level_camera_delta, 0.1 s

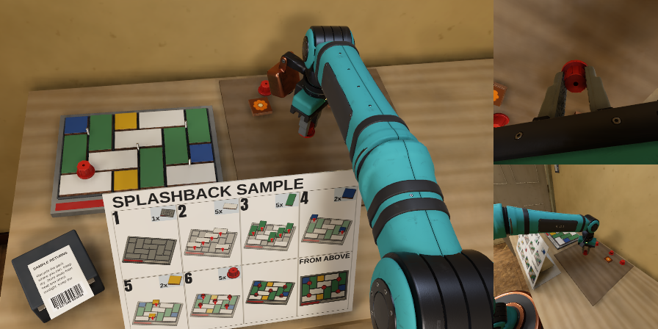R 191 802 701, 0 100 0, -66 0 -75, 25. Base. Camera 884, 5 81 59, 100 -6 0

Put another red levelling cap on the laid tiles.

R484477500500490500491 B500500500
